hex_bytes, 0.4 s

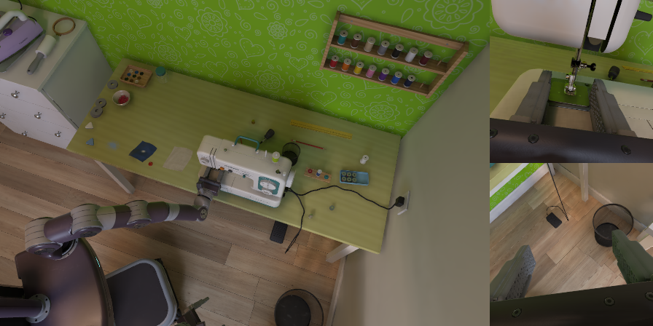R -118 1262 -16, 58 71 39, 56 0 -83, 94. L -131 1359 578, 32 3 95, 95 0 -32, 47. Base. Camera 1464, 0 92 40, 100 1 0

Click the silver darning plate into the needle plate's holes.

8008008008008008000007F97FF80280080080055D800800800
